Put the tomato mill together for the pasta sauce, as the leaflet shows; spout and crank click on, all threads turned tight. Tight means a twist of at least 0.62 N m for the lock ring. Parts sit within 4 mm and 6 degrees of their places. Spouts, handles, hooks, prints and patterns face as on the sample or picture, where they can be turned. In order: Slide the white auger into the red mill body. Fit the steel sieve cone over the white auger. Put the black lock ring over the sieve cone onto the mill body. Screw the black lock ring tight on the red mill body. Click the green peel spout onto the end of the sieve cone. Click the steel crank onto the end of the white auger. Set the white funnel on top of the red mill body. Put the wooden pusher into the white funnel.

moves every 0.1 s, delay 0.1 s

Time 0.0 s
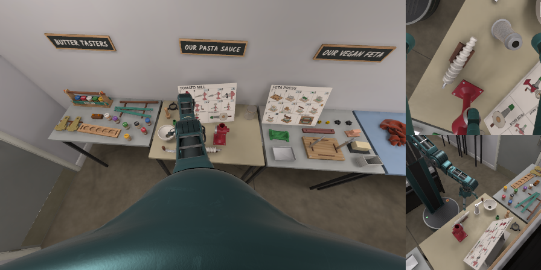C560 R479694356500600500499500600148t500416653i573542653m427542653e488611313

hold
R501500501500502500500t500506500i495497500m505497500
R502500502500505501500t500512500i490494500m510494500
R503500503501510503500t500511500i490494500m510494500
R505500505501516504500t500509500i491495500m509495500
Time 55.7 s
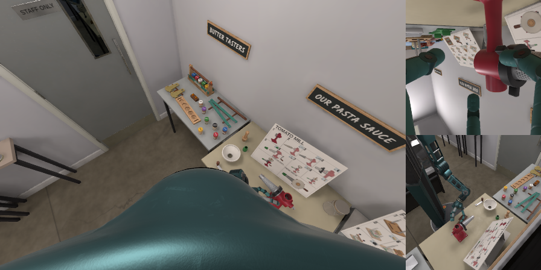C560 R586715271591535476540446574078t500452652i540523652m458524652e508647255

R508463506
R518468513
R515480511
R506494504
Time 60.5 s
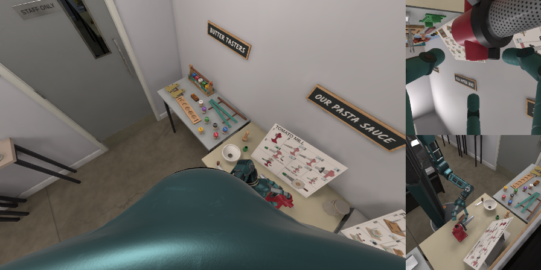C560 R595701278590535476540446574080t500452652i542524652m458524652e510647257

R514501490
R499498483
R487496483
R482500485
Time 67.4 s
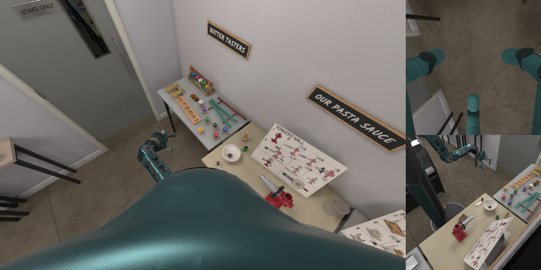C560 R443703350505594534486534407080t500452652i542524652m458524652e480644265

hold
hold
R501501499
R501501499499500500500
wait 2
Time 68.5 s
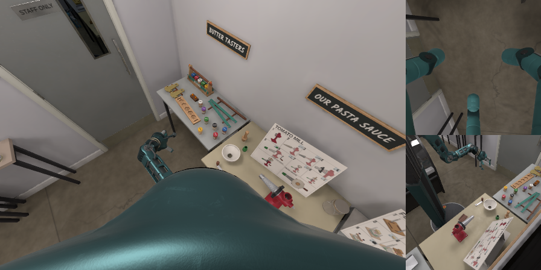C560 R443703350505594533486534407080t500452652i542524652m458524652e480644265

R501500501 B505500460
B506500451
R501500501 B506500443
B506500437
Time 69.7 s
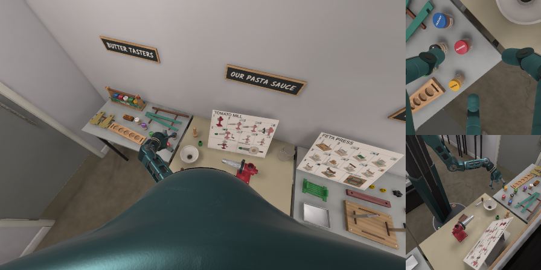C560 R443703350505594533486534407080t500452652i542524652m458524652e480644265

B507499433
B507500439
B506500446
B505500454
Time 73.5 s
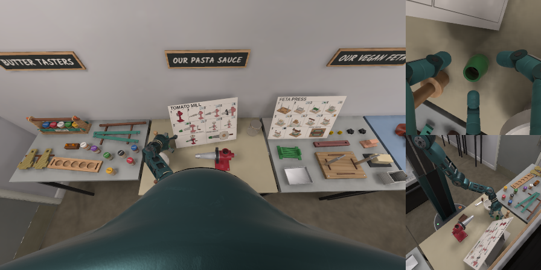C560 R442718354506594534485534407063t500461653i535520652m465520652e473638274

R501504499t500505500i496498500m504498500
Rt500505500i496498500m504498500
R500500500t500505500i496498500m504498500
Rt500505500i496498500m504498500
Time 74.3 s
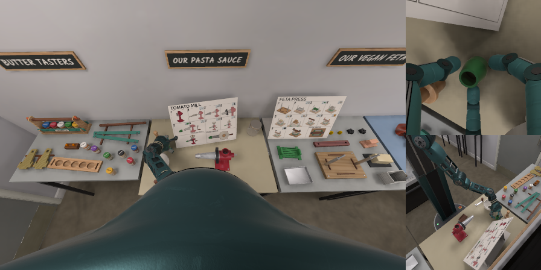C560 R442720354506594534485534407041t500474652i526515652m474515652e473638275

Rt500505500i496498500m504498500
Rt500505500i496498500m504498500
Rt500505500i496498500m504498500
Rt500501500i496498500m504498500
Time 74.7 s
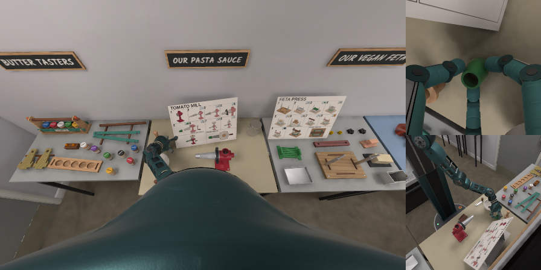C560 R442720354506594534485534407030t500480653i522512652m478513652e473638275

Rt500506497i492495496m508495496
Rt500518490i478487487m522487487
R500500500t500528483i466481475m534481475
R500497500t500529482i464479473m536479473
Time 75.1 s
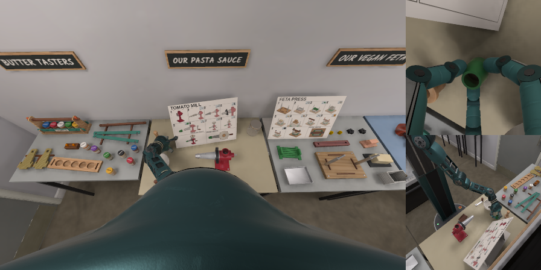C560 R442720354506594534485534407026t500482652i520511652m480511652e473638275

R500493500t500527483i464479472
R501486500501502502500t500526484m534480474
R502481498502505503500
R502476496504510506500
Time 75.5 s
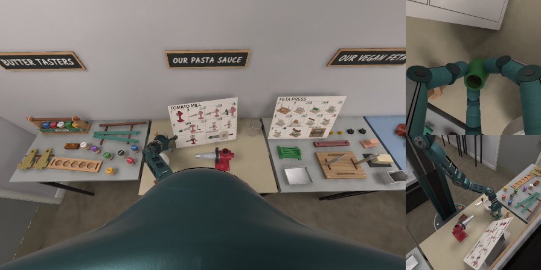C560 R442716354505594534484535408023t500484650i520511652m481511651e475640272

R502474493506514509500
R503474492509519512500
R505475491511522514500
R505477490511523516500
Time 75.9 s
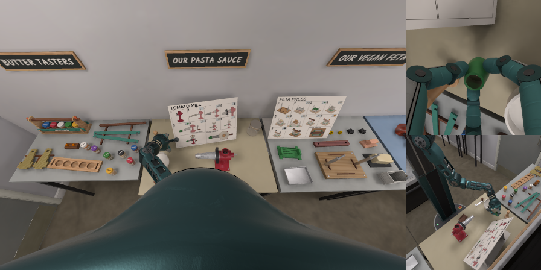C560 R443704352500590544455540420023t500484651i520511652m481511651e480644264

R506479490511524516500
R506481491512524516500
R505484492512523516500
R505488493512522516500
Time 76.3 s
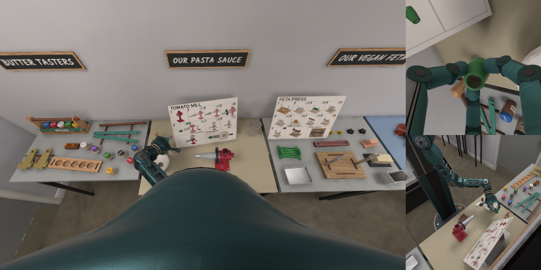C560 R446695348497581559425537445023t500484651i520511652m481511651e481645260

R505490494513523516500
R505493494514523515500m535481474
R504495495514523515500m535481474
R504497496514522516500t500525485m535482474
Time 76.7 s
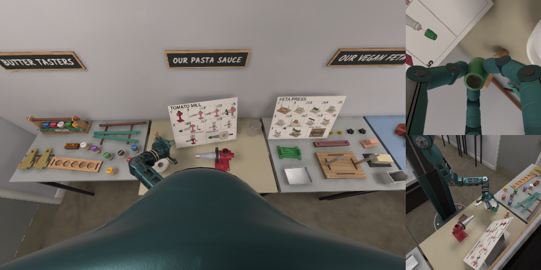C560 R448690345504565576403522486023t500484651i520511652m481511651e479645259

R505499496514522516500m535482474
R507500496514522516500m535482474
R507500496514522516500m535482474
R508500495513523516500m535482474
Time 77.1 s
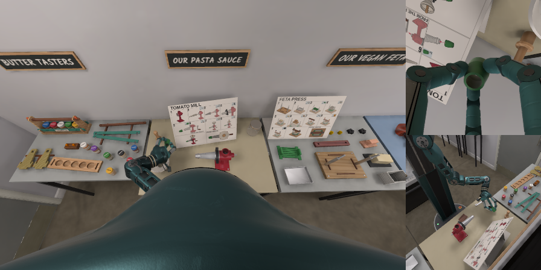C560 R451689344515552584402500517023t500484651i520511652m481511651e476644260

R509500495513523517500i463480471m535482474
R511501494512522517500i463480471m535482474
R512501494512522518500i463480471m535482474
R512501494512522518500i463480471m535482474
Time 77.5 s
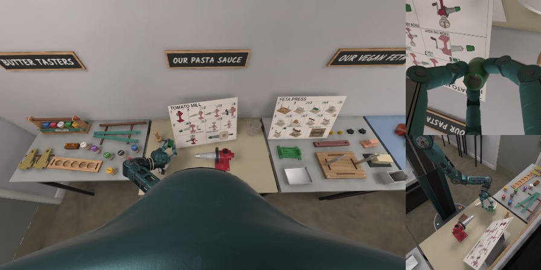C560 R456689341533540585416471546023t500484651i520511652m481511651e473642262

R512501494511523518500i463480471m535482474
R511501493511523518500i463480471m536482474
R511501493511523517500i463480471m536482474
R512502493511523516500i463480471m536482474
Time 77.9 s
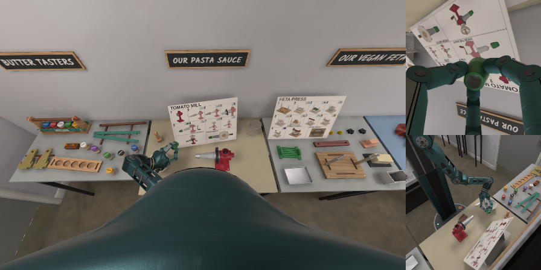C560 R462690337553537576452439563023t500484651i520511652m481511651e473642265

R511501494511524516500i463480471m536483474
R511501494511525514500i463480471m536483474
R511502494512525513500i463480471m536483474
R512503495513525511500i463480471m536483474
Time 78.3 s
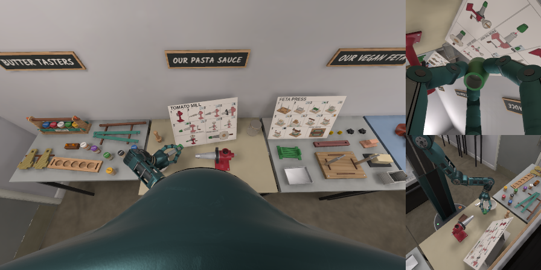C560 R466690335568539562487423562023t500484651i520511652m481511651e473641266

R512503495513526509500i463480471m536483474
R511503495513527507500i463480471m536483474
R511503495514527505500i463480471m536483474
R511503495514526503500i463480471m536483474
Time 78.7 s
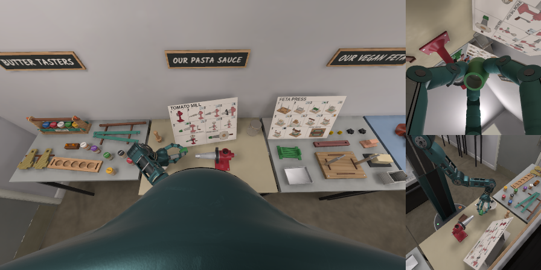C560 R472692332583539539521412544023t500484651i520511652m481511651e473640270

R511503495514526501500i463480471m536483474
R510504495512523500500i463480471m536483474
R507503496510519500500i463480471m536483474
R505502497508514499500i463480471m536483474
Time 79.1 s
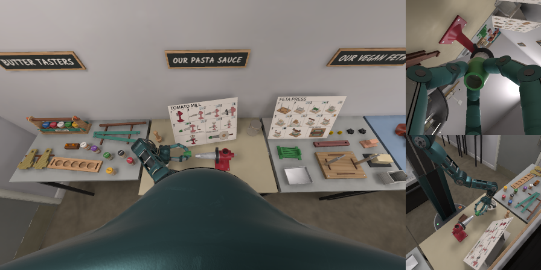C560 R477693328593536513534407514023t500484651i520511652m481511651e471637276

R503501498505509499500i463480471m536483474
R502500499502504500500i463480471m536484474
Rt501524486i462480471m536484474
Ri462480470m536484474
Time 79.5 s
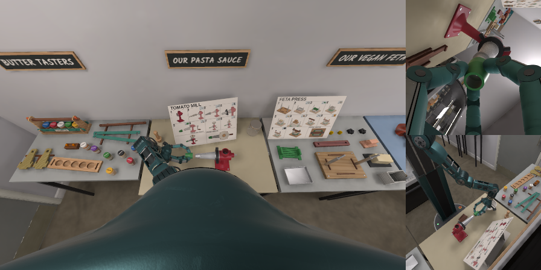C560 R479694327594534501534406501023t500484651i520511652m481511651e470635278

R500500500500500500500i462480470m536484474
Ri462480470m536484474
Ri462480470m536484474
R500501500500500498500i462480470m536484474
R501503499500499495500i462480470m536484474
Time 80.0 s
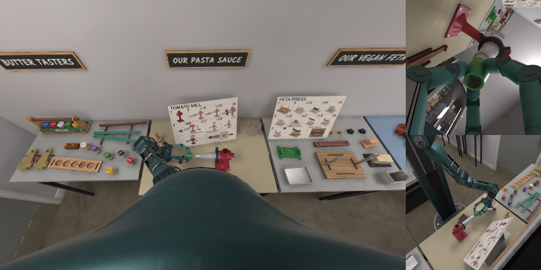C560 R479694327594534501534406501023t500484651i520511652m481511651e470635278

R502504499500499493500i462480470m537484474
R503505499501499492500i462480470m537484474
R506504500501499494500i462480469m537484473
R509502500500499497500i462480469m537484473
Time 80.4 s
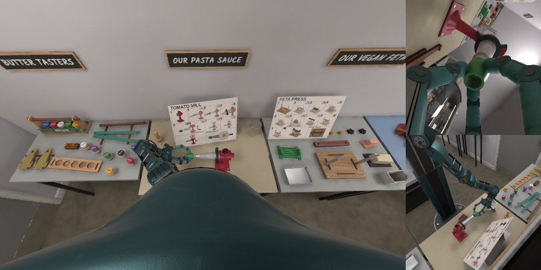C560 R480695327597523503523403501023t500484651i520511652m481511651e466632282

R512501500i462480469m537484473
R512500500i462480469m537484473
R509499500t501524486i462480469m537484473
R506500500i462480469m537484473
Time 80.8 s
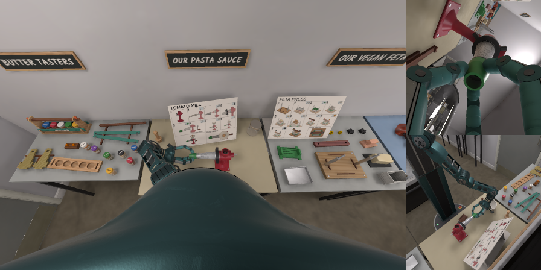C560 R485696327597522503522403501023t500484651i519511651m481511651e468634281

R502500500i462480469m537484473
Ri462480469m537484473
Ri462480469m537484473
Rt501523487i462480469m537484474
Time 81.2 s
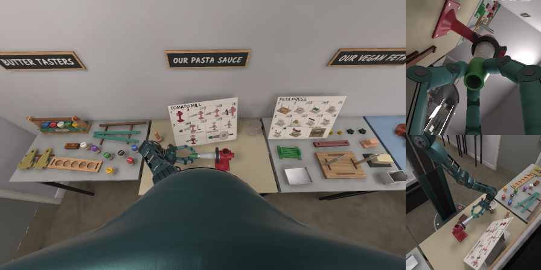C560 R486696327597522503522402501023t500484651i519511651m481511651e470635280

Rt501523487i462480469m537484474
R503501500t501523487i462480469m537484474
R506501500t501523487i462480469m537484474
R511501500t501523487i462480470m537484474
R515502499t501523487i463481471m537484474
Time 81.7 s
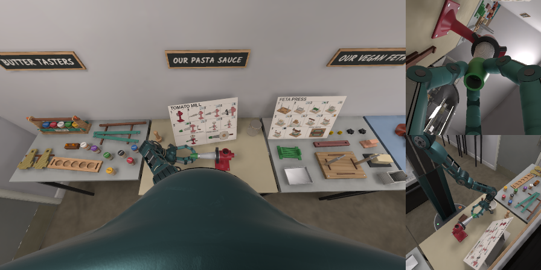C560 R486696327597522503522403501023t500484651i519511651m481511651e470635279

R517502499t500527483i465480474
R519502500
R519503500
R519503500
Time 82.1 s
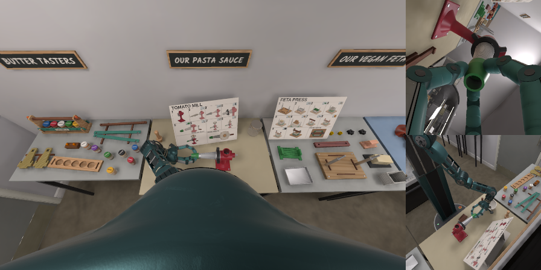C560 R489696328597523504523403500023t500485650i520511651m481511651e474636278

hold
hold
R517502500
R513502500
R507502500
